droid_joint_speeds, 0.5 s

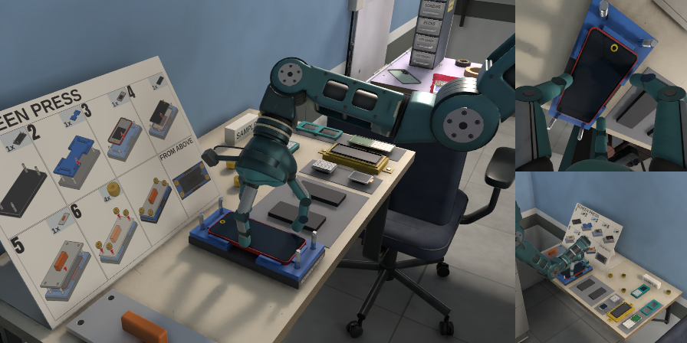R joints 2 27 72 41 -90 104, 546 60 888, 0 2 -100, -21 -98 -2, 98, tips 0 -57 153, 49 29 153, -50 29 152. Torso joints 763. Base. Camera 332 745 1392, 27 -83 -49, -94 -33 3

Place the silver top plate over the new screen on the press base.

[-0.05, 0.02, 0.21, 0.00, -0.14, 0.19, 0.53, 0.000, 0.032, 0.000, -0.026, -0.015, 0.000, 0.027, -0.017, 0.000, 0.000, 0.000, 0.000, 0.000]
